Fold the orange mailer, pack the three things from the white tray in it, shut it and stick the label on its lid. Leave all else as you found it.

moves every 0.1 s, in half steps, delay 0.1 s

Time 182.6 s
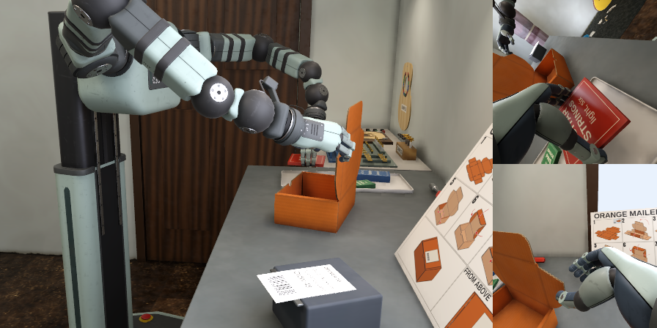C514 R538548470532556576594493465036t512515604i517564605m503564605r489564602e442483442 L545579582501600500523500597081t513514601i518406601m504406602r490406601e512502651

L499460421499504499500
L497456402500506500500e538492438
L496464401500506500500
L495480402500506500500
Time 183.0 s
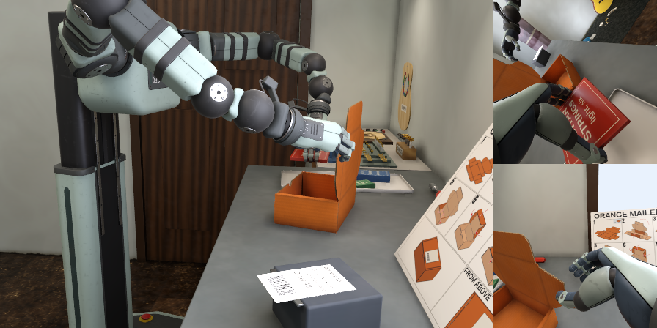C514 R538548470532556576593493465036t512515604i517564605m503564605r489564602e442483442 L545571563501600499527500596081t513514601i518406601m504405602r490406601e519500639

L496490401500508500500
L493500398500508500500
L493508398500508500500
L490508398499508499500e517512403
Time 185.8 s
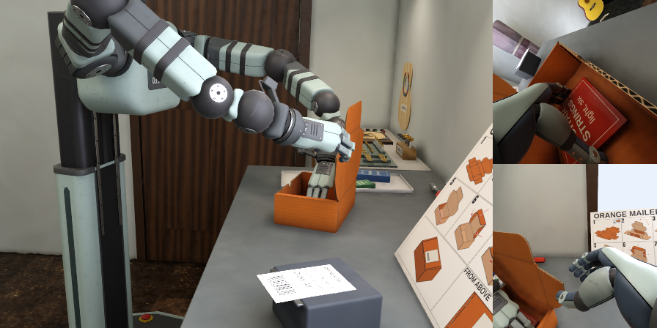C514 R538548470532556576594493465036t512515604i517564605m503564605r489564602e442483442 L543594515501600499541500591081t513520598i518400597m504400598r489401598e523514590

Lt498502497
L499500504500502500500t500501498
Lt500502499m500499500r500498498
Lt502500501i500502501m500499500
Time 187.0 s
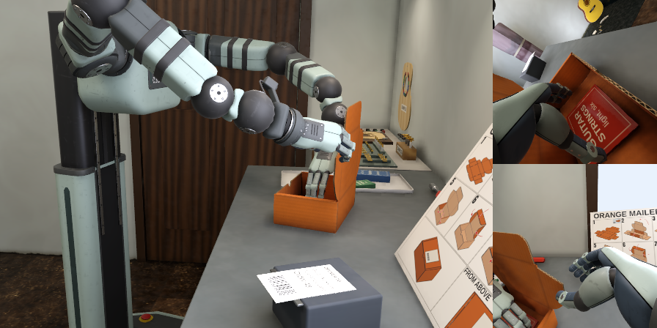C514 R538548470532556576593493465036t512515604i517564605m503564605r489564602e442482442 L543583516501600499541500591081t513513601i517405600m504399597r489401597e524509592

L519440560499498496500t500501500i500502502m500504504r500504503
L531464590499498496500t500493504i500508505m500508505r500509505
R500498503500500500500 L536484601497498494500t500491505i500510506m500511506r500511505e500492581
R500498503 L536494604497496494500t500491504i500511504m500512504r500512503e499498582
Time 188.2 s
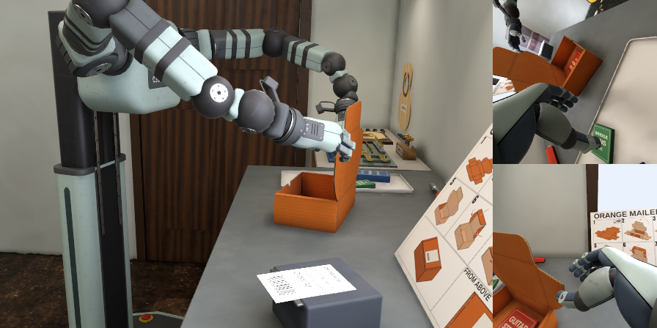C514 R539548470532556576593493465036t512515604i517564605m503564605r489564602e442482442 L571571571521598493533500594063t513498604i517424605m504422605r490422602e521498634

L572502578496494484500i500499500
L572502578496492484500
L572500578495492483500
L554500559496494487500
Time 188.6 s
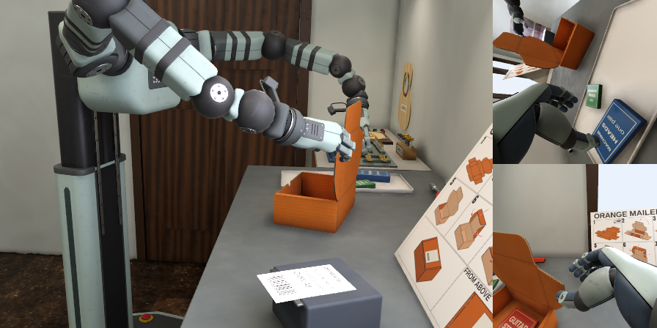C514 R539548470532556576593493465036t512515604i517564605m503564605r489564602e442483442 L588572588532594491528500596061t513498605i517424605m504424605r490423602e521500635

L524500527
L501498504500500497500
L496498499
hold
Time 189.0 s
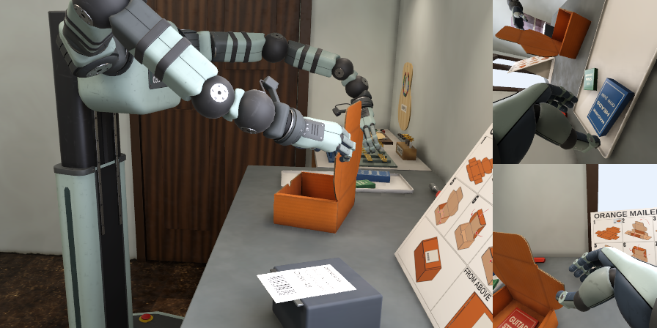C514 R539548470532556576594493465036t512515604i517564605m503564605r489564602e442483442 L593572594536593490526500596062t513498605i517423605m504424605r490423602e521502634

hold
L498530477501498507500t500501500i500499500m500498500r500499500
L495558457503498514500
L496562462504498513500
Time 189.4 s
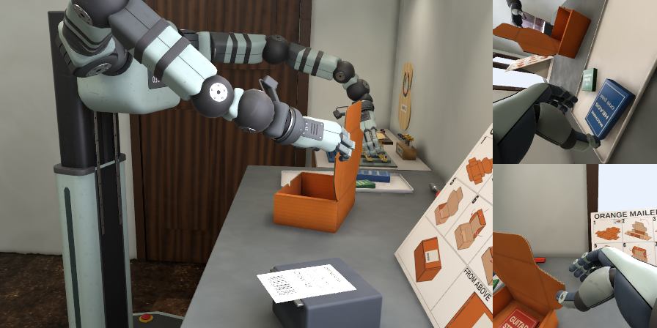C514 R538548470532556576593493465036t512515604i517564605m503564605r489564602e442483442 L593577590533594491526500597063t513498605i517423605m504423605r490422602e522503632

L496554479t500501500
R496498501 L496550493500500503500
L496542501
L494524500
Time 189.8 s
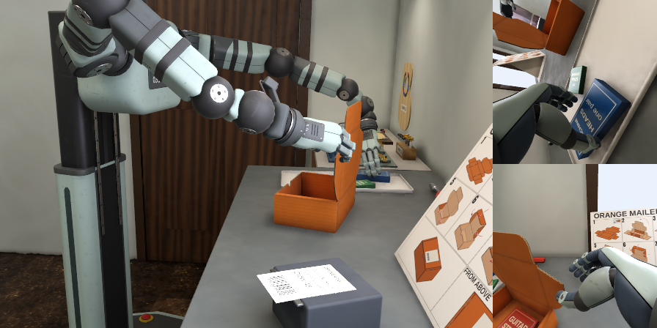C514 R538548470532556576594493465036t512515604i517564605m503564605r489564602e442482442 L593589586528596492525500597065t513499604i517423605m504422605r490422602e524513621

hold
hold
L496498501t500498500i500503500m500502500r500502500
Lt500499500i500506500m500505500r500505500
Li500506500m500509500r500509500
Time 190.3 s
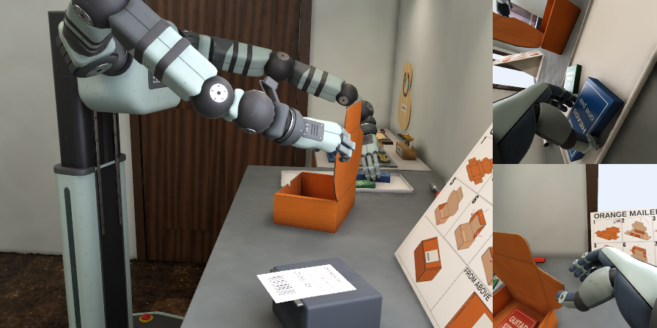C514 R538548470532556576593493465036t512515604i517564605m503564605r489564602e442483442 L593591586528596492525500597064t513499604i517423605m504422605r490422602e524516619

Li500506500m500505500r500505500
Li500505500m500505500r500505500
Lt500497500i500502500m499500500r500503500
Lt500492500i500503500m500502500
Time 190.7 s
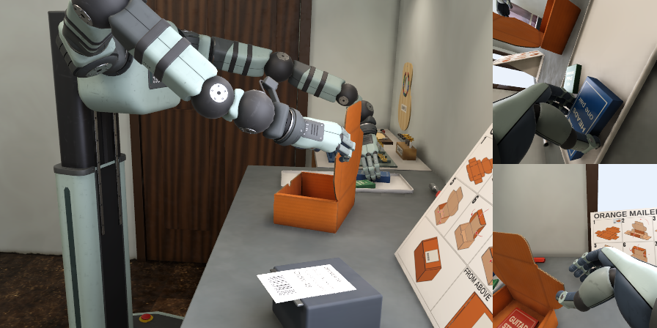C514 R538548470532556576593493465036t512515604i517564605m503564605r489564602e442483442 L593591586528596492525500597055t513498604i517431605m503430605r490431602e524516619

Lt500486500i500506500m500503500r500504500
Lt500484500i500508500r500503500
Lt500486500
Lt500485499i500510499m500505499
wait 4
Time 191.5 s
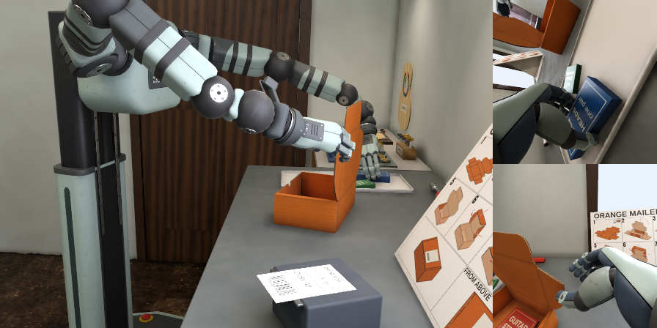C514 R538548470532556576593493465036t512515604i517564605m503564605r489564602e442483442 L593591586528596492525500597051t513495605i517432605m504432605r490432602e524516619

L494496500
hold
hold
L494486500
L494474500
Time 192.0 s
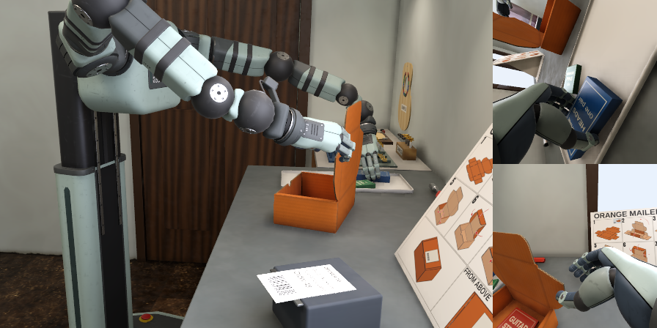C514 R538548470532556576594493465036t512515604i517564605m503564605r489564602e442483442 L593591586528596492525500597051t513495605i517432605m504432605r490432602e524516619

L496460499
L496452501
L497440500
L497440500
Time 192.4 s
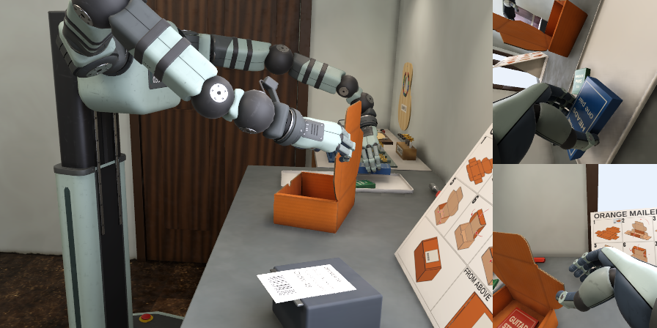C514 R538548470532556576594493465036t512515604i517564605m503564605r489564602e442482442 L593584586528596492525500597051t513495605i517432605m504432605r490432602e524509623

L496460499
L496486501
hold
L497498500
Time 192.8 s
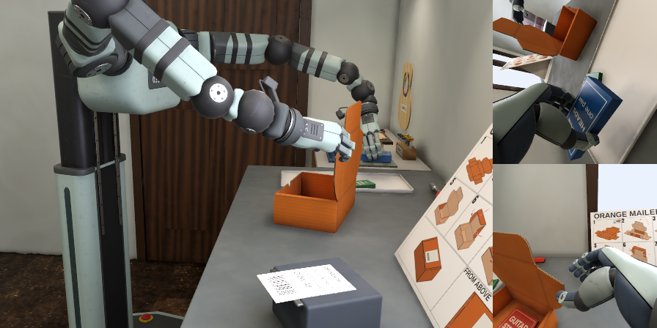C514 R538548470532556576593493465036t512515604i517564605m503564605r489564602e442483442 L593575586528596492525500597051t513495605i517432605m504432605r490432602e524504625

hold
hold
L464494477
L429490452500504500500e488486554
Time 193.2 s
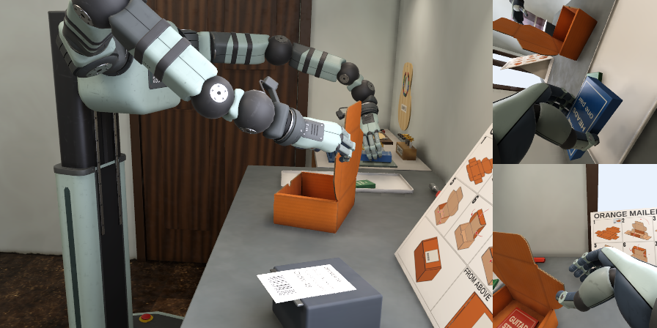C514 R539548470532556576594493465036t512515604i517564605m503564605r489564602e442483442 L592576585528596493525500597051t513495605i517432605m504432605r490432602e524504625

L413484442e479490551
L413484439500506500500e487496538
L418484435500506500500e491494520
L421486432500504500500e496496510
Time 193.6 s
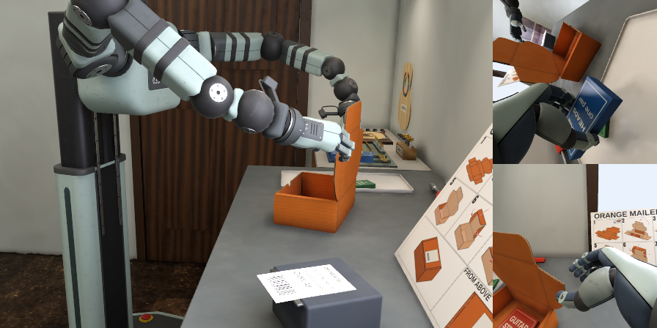C514 R538548470532556576593493465036t512515604i517564605m503564605r489564602e442483442 L574573572528596492529500596051t513495605i517432605m504432605r490432602e520501637

L425484428500504500500
L426486427499506501500
L432486421499506501500
L435488418500506500500
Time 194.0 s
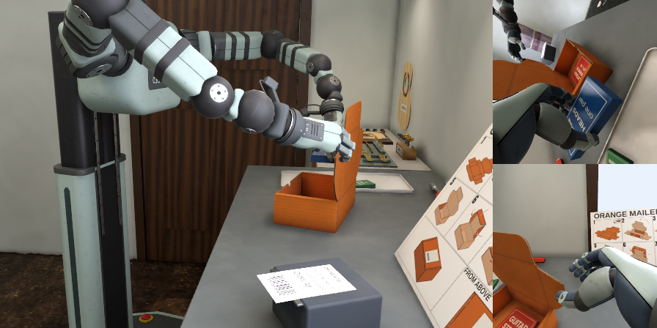C514 R538548470532556576594493465036t512515604i517564605m503564605r489564602e442483442 L558570556527596491532500595051t513495605i517432605m504432605r490432602e520499638

L441490416500508500500e519502451
L446490413499510501500e519506440
L456492409500508500500e520502428
L466490405499506499500
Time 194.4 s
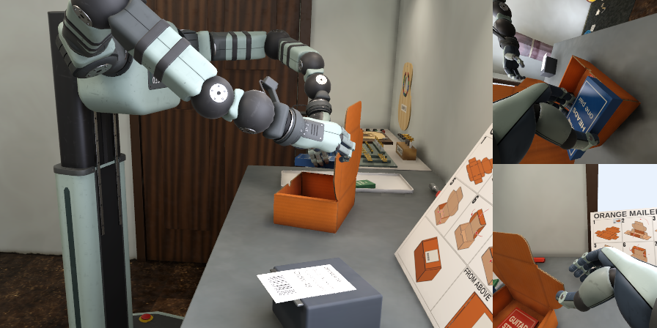C514 R538548470532556576593493465036t512515604i517564605m503564605r489564602e442483442 L546568537526596489537500593051t513495605i517432605m504432605r490432602e524499627

L473490401499506499500
L480488405500504500500
L487492440500502500500t499485499i500509499m500503500
hold
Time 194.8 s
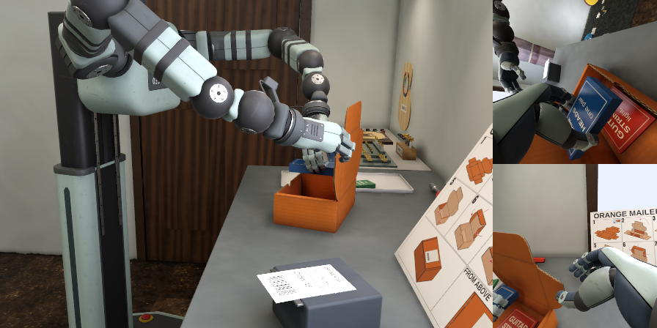C514 R538548470532556576593493465036t512515604i517564605m503564605r489564602e442483442 L541567516526596488541500591051t513495605i517432605m504432605r490432602e526498608

hold
hold
hold
hold
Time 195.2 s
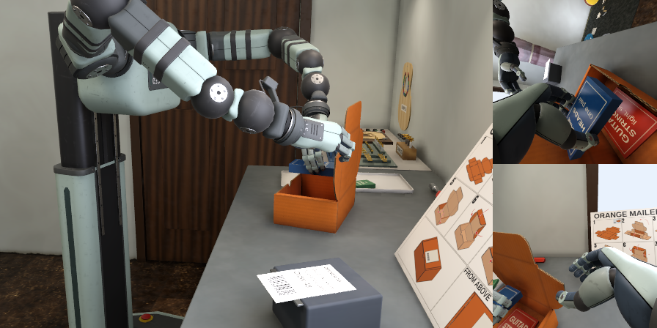C514 R538548470532556576594493465036t512515604i517564605m503564605r489564602e442483442 L541567515526596488541500591051t513495605i518432605m504431605r490432602e526498606

L500500500
L501500501
hold
hold
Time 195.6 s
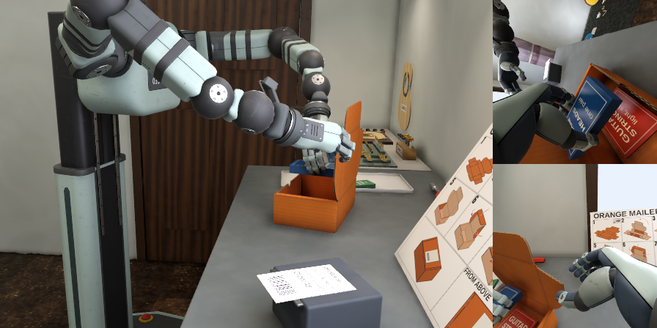C514 R538548470532556576593493465036t512515604i517564605m503564605r489564602e442483442 L542567515527596488541500591051t513495604i518432605m504431605r490432602e526498606

L497540503e502530493
L496582501e500554486
L494586500e497554486
L496568501e497542486
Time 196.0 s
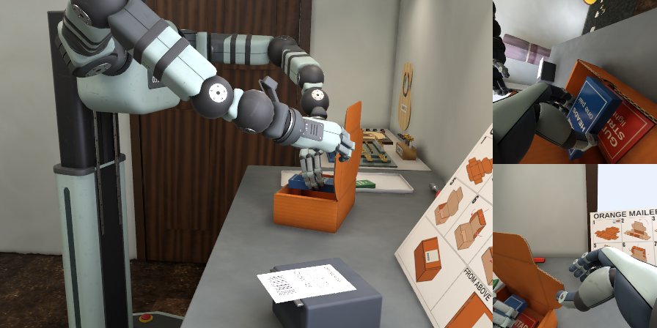C514 R539548470532556576593493465036t512515604i517564605m503564605r489564602e442483442 L541580515526596488541500591051t513495604i518432605m504431605r490432602e526507604

L494552503e497536489
L497536503t500488500i500507500
L499520504t500496500i500502500m500501500r500501500
L499504501t500501500i500499500m500499500r500499500
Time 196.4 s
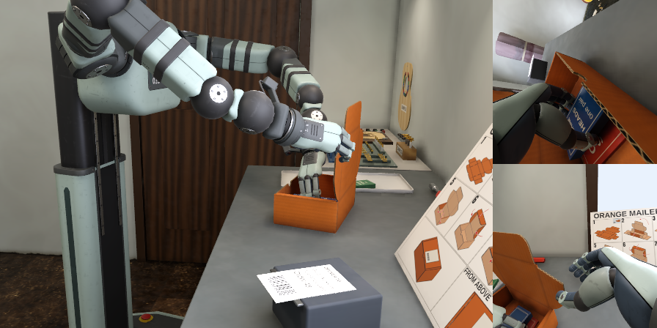C514 R538548470532556576593493465036t512515604i517564605m503564605r489564602e442483442 L541589515527596488541500591052t513496605i518432606m504431605r490432602e526512603

hold
Li500499500m500499500r500499500
Lt500501500i500499500m500498500r500498500
Lt500503500i500497500m500497500r500496500
Lt500506500i500492500m500492500r500492500
Lt500504500i500492500r500492500
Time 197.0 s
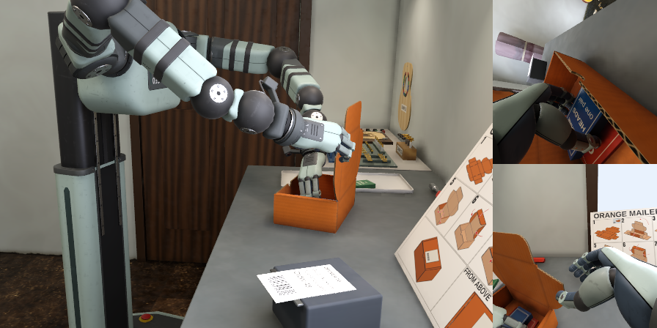C514 R538548470532556576593493465036t512515604i517564605m503564605r489564602e442483442 L541589515527596488541500591058t513499604i518429605m503428605r490428602e526512603

Lt500501500
Lt500498500
Lt500497500
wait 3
L499466504
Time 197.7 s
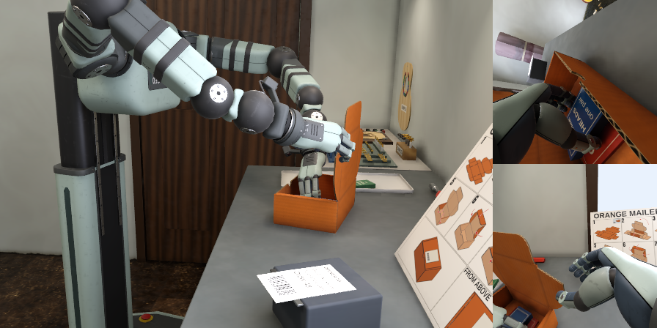C514 R538548470532556576593493465036t512515604i517564605m503564605r489564602e442483442 L541589515527596488541500591065t513500604i518422605m503422605r490421602e526512602

L500432506
L500414508
L503412517500498500500t500498500i500501500m500502500r500501500e504452524
L515436547500492500500t500495500i500505500m500505500r500504500e499472548
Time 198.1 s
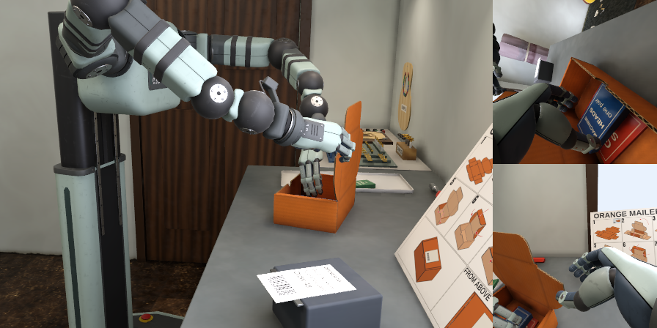C514 R538548470532556576594493465036t512515604i517564605m503564605r489564602e442483442 L541577515527596488541500591065t513499604i518422605m503422605r490421602e526504605

L530464580500488503500
L536486601500484503500t499495500i500505500m500504500r500504500
L536498604500482500500t500497500i500501500m500501500r500504500
L539504601500482500500t500492500i500504500m500502500
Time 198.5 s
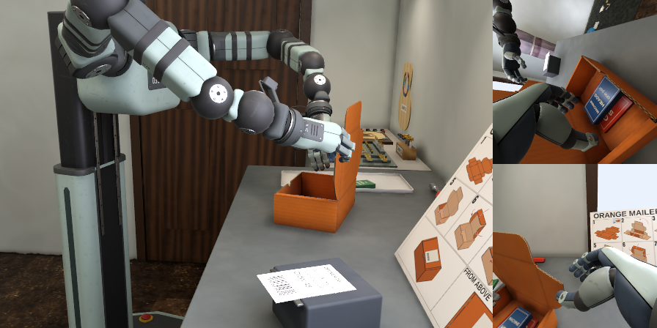C514 R538548470532556576594493465036t512515604i517564605m503564605r489564602e442483442 L548568533527596491531501595055t513494604i518427605m504427605r490425602e524499625

L544506597501478501500t500499500i500501500m500501500e480506569
L552508591500472503500e479514559
L559512587500466503500
L568512579501458504500
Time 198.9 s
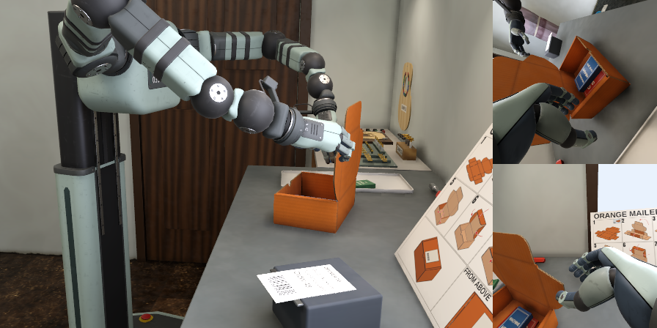C514 R538548470532556576593493465036t512515604i517564605m503564605r489564602e442483442 L557569552527596495516501599050t513491605i518429605m504428605r490428602e520500636

L574512573501454504500
L575512572501454501500
L571512568501456501500
L543506542501472501500
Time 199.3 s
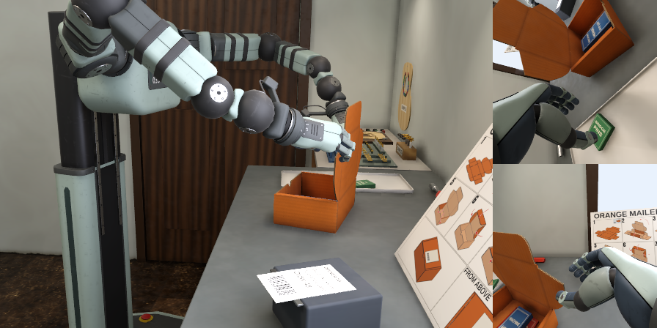C514 R538548470532556576593493465036t512515604i517564605m503564605r489564602e442483442 L573572569524597504482501598052t513492604i518428605m504428605r490428602e518501642

L513502513500490500500
hold
L496498499
hold
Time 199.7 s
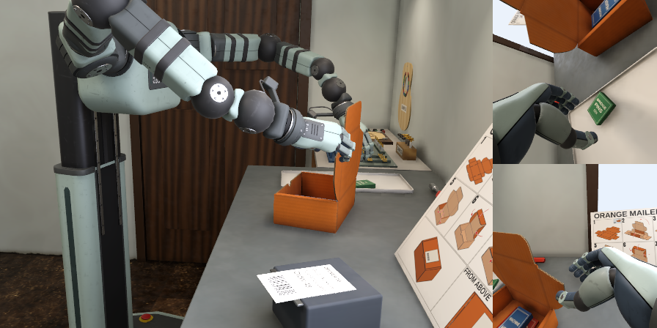C514 R538548470532556576594493465036t512515604i517564605m503564605r489564602e442483442 L578574575523597507470500595052t513493604i518428605m504428605r490428602e518502643

hold
L497498500
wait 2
L513528482497500514500t500502500i500498500m500499500r500498500
L529556467494502525500e534540420
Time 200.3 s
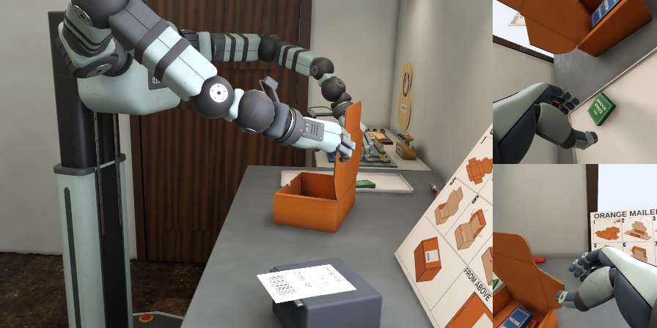C514 R538548470532556576594493465036t512515604i517564605m503564605r489564602e442483442 L579574574522597506470500595052t513493604i518428605m504428605r490428602e517502643

L527566468494502523500e528546420
L514560480495500515500
L504550493
L497544500
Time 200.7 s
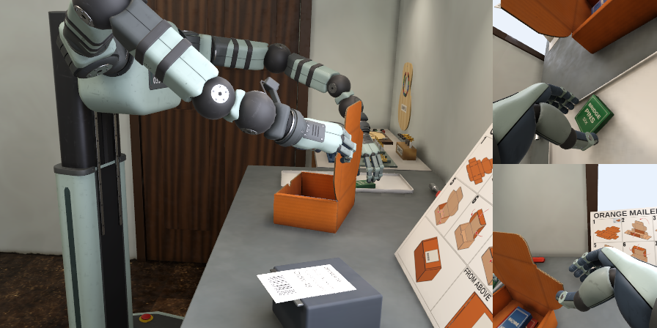C514 R539548470532556576594493465036t512515604i517564605m503564605r489564602e442483442 L584588568506600503471499596055t513494604i518427605m504427605r490426602e523510628

L497526503
L499508501
hold
hold
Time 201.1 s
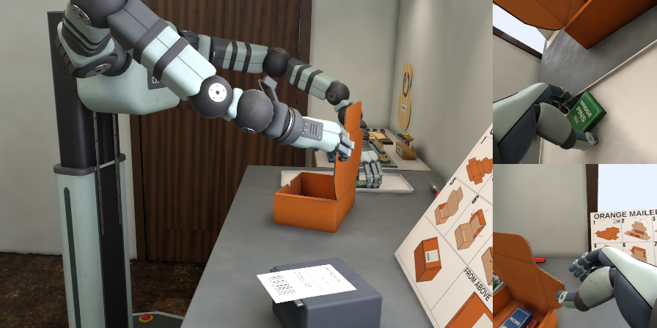C514 R538548470532556576593493465036t512515604i517564605m503564605r489564602e442483442 L584592568507600502471500596054t513494604i518427605m504427605r490426602e523513625

L497506503501500501500
L497504503
Lt500496500i500504500m500504500r500503500
L497502503t500493500i500507500m500507500r500507500
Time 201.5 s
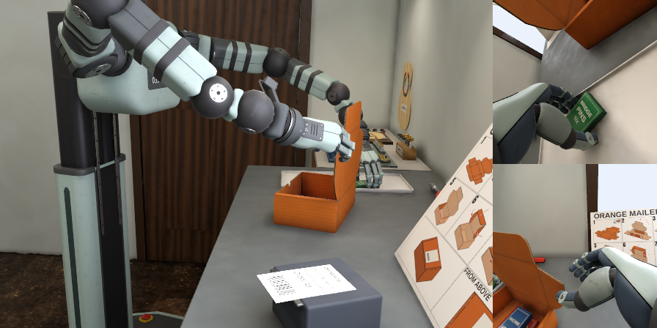C514 R538548470532556576593493465036t512515604i517564605m503564605r489564602e442483442 L584592568507600501471501596054t513494604i518428605m504427605r490426602e523513625

L497500503t500490500i500511500m500510500r500510500
Lt500497500i500503500m500501500r500506500
Lt500493499i500504499m500501499r500505500
Lt501489499i500504500m500501499r500502500
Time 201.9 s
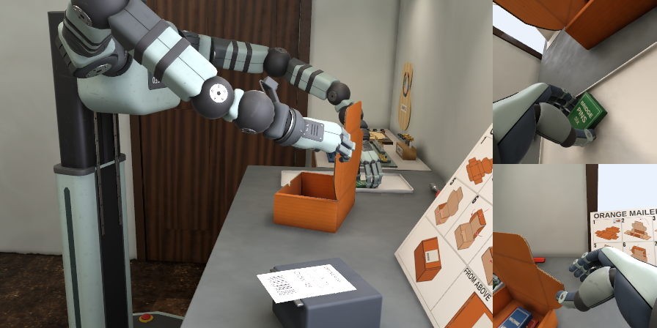C514 R538548470532556576593493465036t512515604i517564605m503564605r489564602e442483442 L584592568506600502471500596043t513489605i518433605m503433605r490434602e523513625

Li500506500
Lt500489499i500508500m500504500r500503499
hold
Lt499489498m500505499
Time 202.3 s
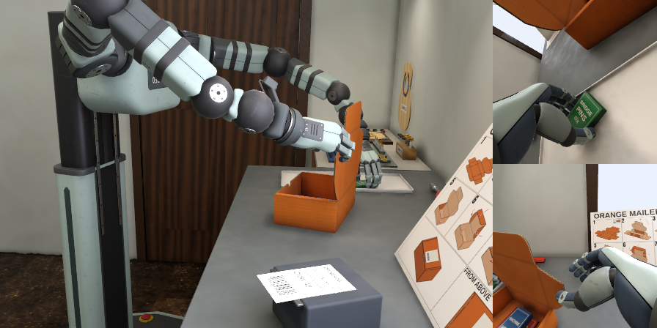C514 R538548470532556576593493465036t512515604i517564605m503564605r489564602e442483442 L584592568506600502471500596041t514486605i517433605m503433605r489435602e523513625

L497502503i500508499m500504499
L499494501500500500500
L497484500
L497468500501500499500
L497458500
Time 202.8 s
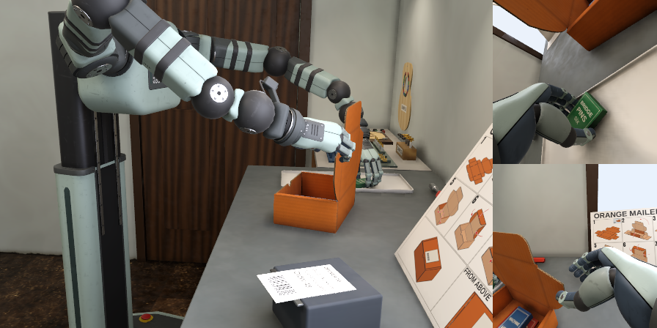C514 R539548470532556576594493465036t512515604i517564605m503564605r489564602e442483442 L583589568507600502471500596040t513487604i518434605m503434605r489435602e523511626

L499446499
L497436500
L497446500
L499472501
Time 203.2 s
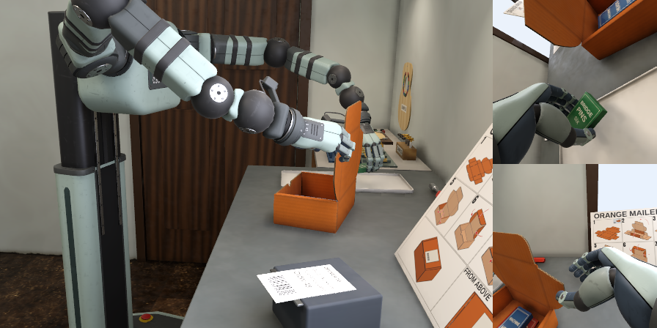C514 R538548470532556576594493465036t512515604i517564605m503564605r489564602e442483442 L583578567507600502471500596040t513487604i518434605m503434605r489435602e523505628

hold
hold
hold
L460490496500520500500
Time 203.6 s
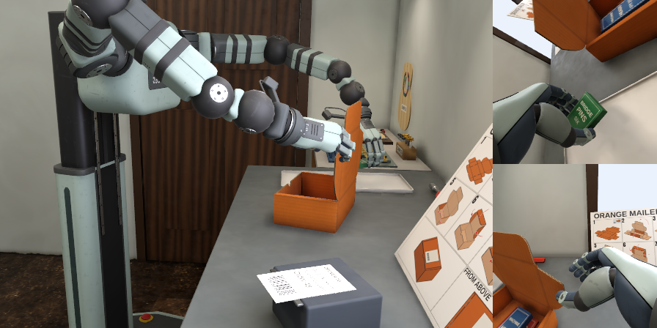C514 R539548470532556576593493465036t512515604i517564605m503564605r489564602e442483442 L584576567507600502471500596040t513487604i518434605m503434605r489435602e523503629

L425480489500542500500
L414478466500546500500e498490507
L416480442499542501500
L424482421499538501500
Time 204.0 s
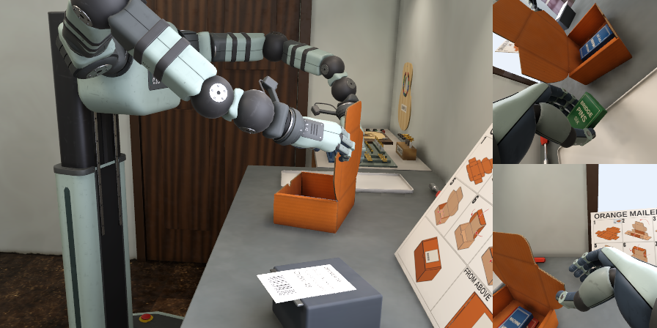C514 R538548470532556576594493465036t512515604i517564605m503564605r489564602e442483442 L566572560507600500502500600040t513487604i518434605m503434605r489435602e522501631

L432484413500532500500
L437488408500528500500
L441488407500526500500
L444488404500522500500e513502424
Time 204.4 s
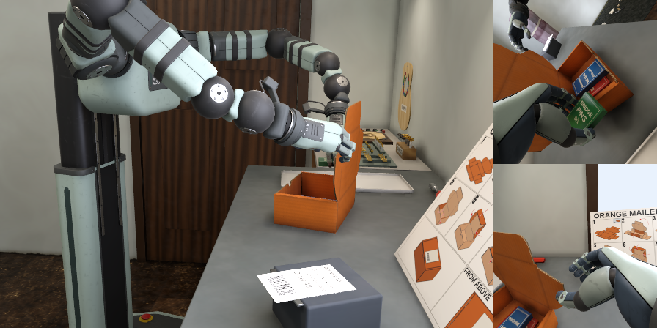C514 R538548470532556576594493465036t512515604i517564605m503564605r489564602e442483442 L554570542507600499523500597040t513487604i518434605m503434605r489435602e524498623

L448490403499520501500
L449490402499520501500
L452490410500518500500
L470494446499512499500
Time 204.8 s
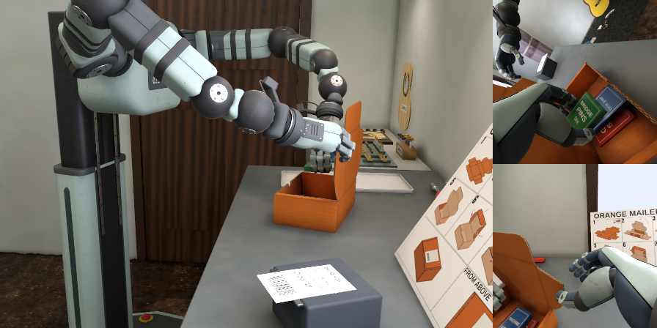C514 R538548470532556576593493465036t512515604i517564605m503564605r489564602e442483442 L543568520506600498538500593040t513487604i518434605m503434605r489435602e526498605

hold
L499498504
hold
hold
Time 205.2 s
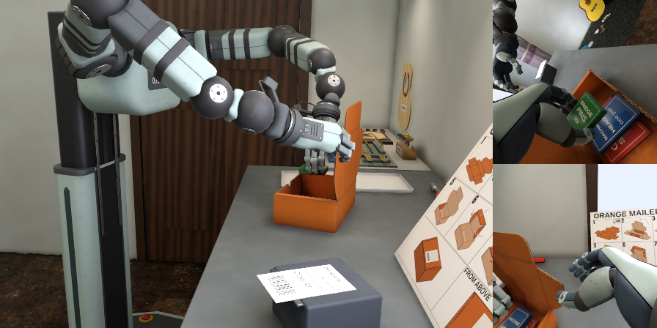C514 R538548470532556576593493465036t512515604i517564605m503564605r489564602e442483442 L541568516507600497541500591040t513487604i518434605m503434605r489435602e526497599

hold
L500498503
Lt498488498r501501500
hold
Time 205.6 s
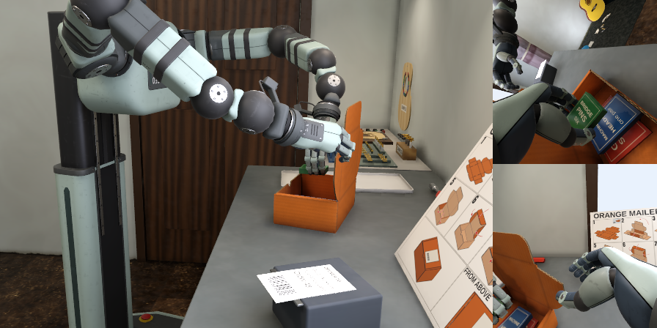C514 R538548470532556576593493465036t512515604i517564605m503564605r489564602e442483442 L541568516507600497541500591040t513487604i518434605m503434605r489435602e526497599

hold
hold
L497534503
L497568503
